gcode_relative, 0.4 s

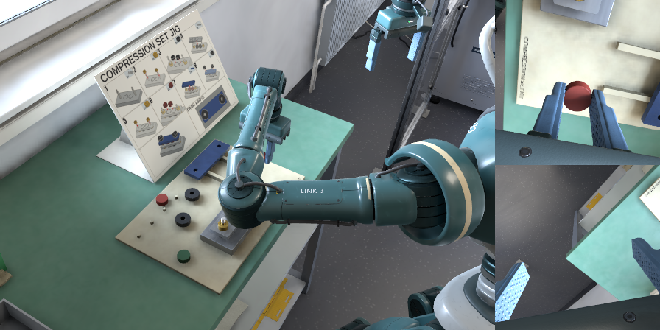R 416 17 326, 0 0 -100, 0 100 0, 110. L 453 316 103, 0 0 -100, 83 56 0, 27. Base. Camera -366 798 933, 65 -35 -67, -43 -90 5

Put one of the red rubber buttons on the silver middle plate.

T2 G91 G1 X-46.1 Y49.8 Z12.4 A0.0 B0.0 C0.0 S17.1
